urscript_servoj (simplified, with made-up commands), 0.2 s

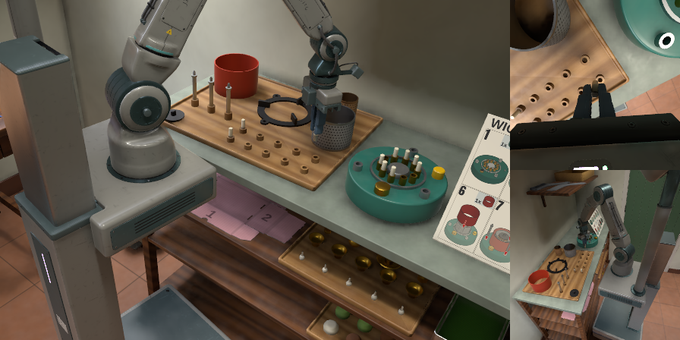R joints 18 24 -9 118 6 38 -10, 451 -185 134, 0 0 -100, -36 -93 0, 10. Torso joints 586. Base. Camera -450 -823 786, 59 55 -59, 71 -71 4
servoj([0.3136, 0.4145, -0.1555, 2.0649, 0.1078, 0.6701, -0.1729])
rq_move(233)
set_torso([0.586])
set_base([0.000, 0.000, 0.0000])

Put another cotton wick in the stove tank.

servoj([0.4136, 0.4842, -0.1642, 1.8971, 0.1128, 0.7663, -0.2722])
rq_move(240)
set_base([0.000, 0.000, -0.0001])
